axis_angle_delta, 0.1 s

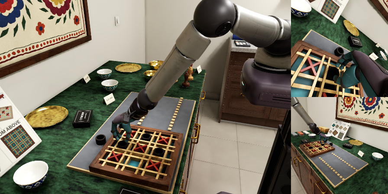R 582 197 76, 0 0 -100, 98 -21 0, 24, tips 15 27 124, 24 66 125, 6 67 125, -10 40 66, -21 39 60. Base. Camera 255 861 643, 28 -84 -46, -95 -32 -1

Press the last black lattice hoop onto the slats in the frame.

position: 0.8 -0.1 0.5; rotation: -0.06 0.05 -1.00 1.0; gripper: 4.5; thumb: 0.0 -1.4 0.0; index: 0.0 1.4 0.0; middle: 0.0 1.4 0.0; ring: 0.0 0.0 -0.1; little: 0.0 0.0 0.0
base: 0.0 0.0 0.0
